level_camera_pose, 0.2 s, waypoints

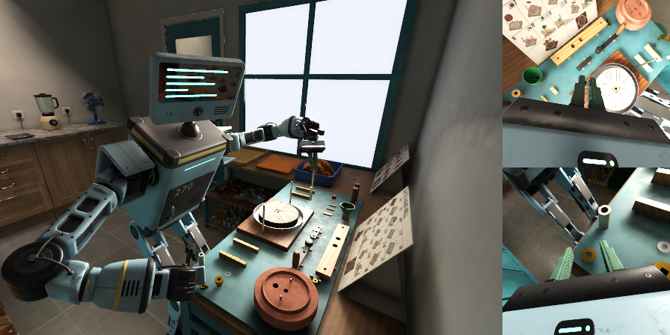R -204 615 600, -16 62 77, 98 -1 22, 49. L 294 362 984, 4 79 -61, -100 0 -6, 7. Base. Camera 651, 0 35 94, 100 -1 0
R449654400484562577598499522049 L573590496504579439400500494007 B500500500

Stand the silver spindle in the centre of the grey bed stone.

L562590493494579439401500510000
